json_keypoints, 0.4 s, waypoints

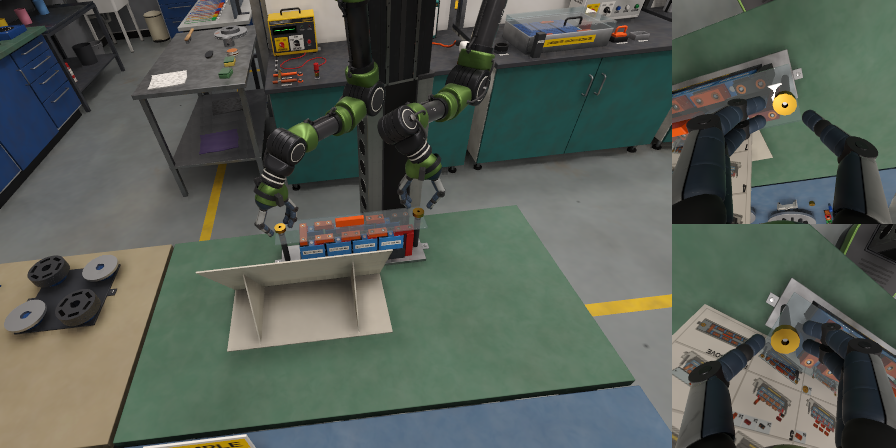R 274 -516 153, 0 0 -100, -40 92 0, 41, tips 0 -30 145, 12 29 146, -12 28 146. L 359 -134 182, 2 -3 -100, 55 83 -1, 40, tips 0 29 145, 12 -28 146, -12 -27 147. Base. Camera 1054 -543 859, -71 17 -69, 30 95 -7
{"right": {"points": [274.2, -515.9, 272.7, 286.7, -544.0, 152.7, 262.1, -488.2, 152.6], "thumb": [0.0, -29.7, 145.1], "index": [11.5, 28.6, 146.1], "middle": [-11.5, 28.1, 146.4]}, "left": {"points": [356.5, -131.1, 302.1, 375.8, -109.4, 181.9, 342.8, -159.5, 182.5], "thumb": [0.0, 29.1, 145.5], "index": [11.5, -28.4, 146.3], "middle": [-11.5, -27.4, 146.6]}, "base": [0.0, 0.0, 0.000]}

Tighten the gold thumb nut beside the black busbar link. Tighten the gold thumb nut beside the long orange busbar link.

{"right": {"points": [273.6, -516.6, 273.1, 288.2, -544.0, 153.2, 261.4, -488.9, 153.1], "thumb": [0.0, -29.5, 145.0], "index": [11.5, 28.4, 146.1], "middle": [-11.5, 28.2, 146.4]}, "left": {"points": [359.1, -134.7, 299.9, 375.8, -109.5, 179.9, 342.6, -159.7, 179.8], "thumb": [0.0, 29.7, 146.2], "index": [11.5, -28.5, 146.2], "middle": [-11.5, -28.1, 147.3]}, "base": [0.0, 0.0, 0.001]}
